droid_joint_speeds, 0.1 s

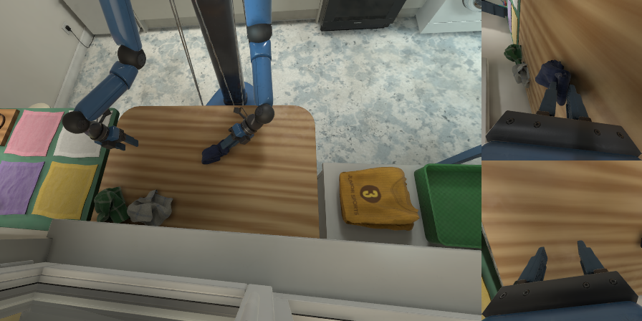R joints 21 17 85 11 -108 -30, 499 -331 230, -4 21 -98, -21 96 21, 60. L joints 6 -6 85 56 -67 2, 466 83 173, 36 -73 -57, -25 52 -82, 22. Torso joints 717. Base. Camera 812 276 1028, -31 -14 -94, -8 99 -12

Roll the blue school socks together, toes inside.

[0.00, 0.00, -0.01, 0.00, 0.00, 0.00, 0.36, 0.10, -0.05, 0.13, -0.02, -0.12, 0.01, 0.76, 0.000, 0.000, 0.000, 0.00]
